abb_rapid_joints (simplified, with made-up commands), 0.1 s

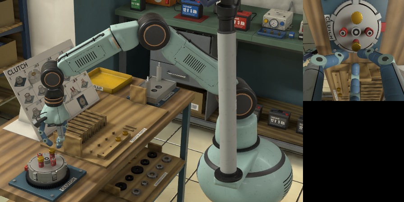R joints -36 40 75 -5 60 70, 482 352 130, 0 0 -100, 85 -52 0, 23, tips 0 -20 146, 19 6 146, -14 13 145. Torso joints 293. Base. Camera -476 1502 1049, 41 -79 -46, -88 -47 3
MoveAbsJ [-35.8,39.6,74.5,-4.5,60.3,69.5], v10, fine, tool0;
g_MoveTo 23.0;
Set_thumb [0.0,-19.6,145.8];
Set_index [19.0,6.4,146.2];
Set_middle [-13.8,12.9,145.5];
Set_torso [293.4];
Set_base [0.0,0.0,0.0];

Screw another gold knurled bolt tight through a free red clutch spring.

MoveAbsJ [-33.0,34.0,84.3,-4.4,56.2,51.3], v400, fine, tool0;
g_MoveTo 26.2;
Set_thumb [0.0,-20.5,146.3];
Set_index [19.2,9.7,146.3];
Set_middle [-17.2,11.4,146.0];
Set_base [-0.1,0.0,0.0];
